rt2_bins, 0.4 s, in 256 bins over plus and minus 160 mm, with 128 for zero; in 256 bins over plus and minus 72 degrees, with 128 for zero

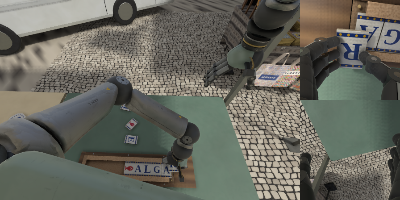R 532 -177 453, 0 0 -100, 0 100 0, 126, tips 0 -75 145, 23 74 147, 0 74 147, -23 74 147. L 307 -63 63, -1 0 -100, -24 97 0, 30, tips 0 24 144, 23 -24 146, 0 -24 146, -23 -24 146. Base. Head 14 53. Camera 128 16 809, 58 15 -80, 24 -97 0

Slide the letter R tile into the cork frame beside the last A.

0 128 128 128 128 128 128 0 128 128 128 128 128 128 128 128 128 128 128 128 116 98 111 128 128 125 224 128 128 128 128 128 128 128 128 128 128 128 128 128 128 128 128 128
